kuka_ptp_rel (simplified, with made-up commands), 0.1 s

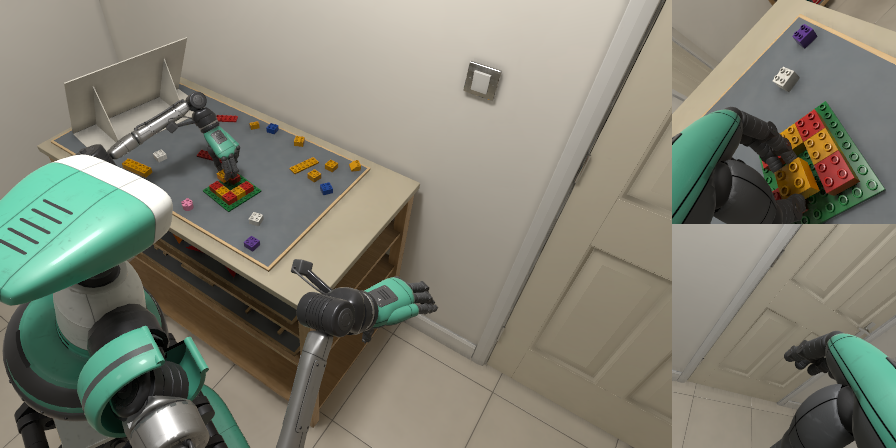R joints 136 92 -83 122 -96 79 -149, 469 -356 330, 27 0 -96, 96 1 27, 96, tips 15 -12 123, 21 106 124, 4 106 125, -13 107 122, -28 104 102. L joints 56 68 -29 72 106 -95 -80, 504 443 67, 1 0 -100, -20 98 0, 26, tips 15 -26 124, 24 -66 125, 6 -67 125, -10 -43 56, -22 -42 51. Torso joints 173. Base. Camera 100 -685 1071, 41 55 -73, 82 -57 2

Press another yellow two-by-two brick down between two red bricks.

R: PTP_REL {A1 -0.02, A2 -0.07, A3 -0.02, A4 -0.08, A5 -0.02, A6 -0.02, A7 -0.01}
L: PTP_REL {A1 -1.62, A2 1.12, A3 0.57, A4 1.37, A5 0.70, A6 1.81, A7 -0.67}
L: GRIP(11.0)
